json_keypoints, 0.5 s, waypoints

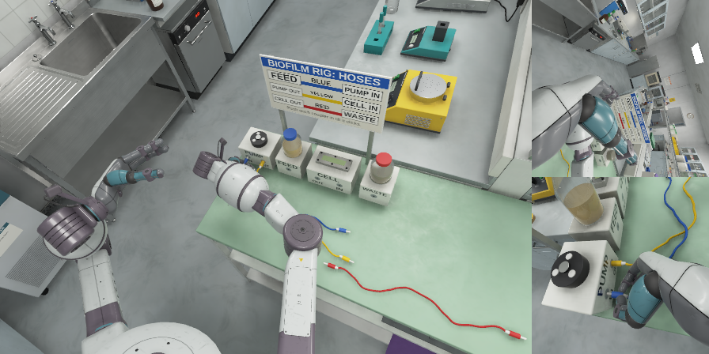R 921 176 42, 70 24 -67, -21 -83 -52, 0, tips 24 42 134, 27 69 137, 9 56 78. L 589 179 558, 56 -83 1, -78 -52 36, 119, tips 21 13 152, 30 -130 154, 6 -130 154. Base. Camera 235 -300 1153, 48 28 -83, 24 -95 -18
{"right": {"points": [836.9, 148.0, 121.8, 923.6, 184.7, 46.8, 919.3, 168.0, 36.4], "thumb": [23.9, 42.4, 134.0], "index": [27.0, 69.3, 137.1], "middle": [8.8, 56.4, 78.4]}, "left": {"points": [521.8, 278.6, 556.7, 534.9, 143.1, 582.9, 642.8, 215.0, 532.9], "thumb": [21.3, 13.5, 151.9], "index": [29.9, -129.6, 153.6], "middle": [5.8, -130.1, 154.5]}, "base": [0.0, 0.0, 0.000]}

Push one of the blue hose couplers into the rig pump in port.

{"right": {"points": [836.6, 147.6, 122.9, 923.1, 184.0, 47.5, 918.7, 167.5, 37.1], "thumb": [26.4, 59.7, 125.3], "index": [31.0, 50.9, 125.5], "middle": [8.8, 56.4, 78.5]}, "left": {"points": [522.3, 278.2, 557.0, 535.3, 142.7, 583.2, 643.2, 214.6, 533.2]}, "base": [0.1, 0.0, 0.000]}
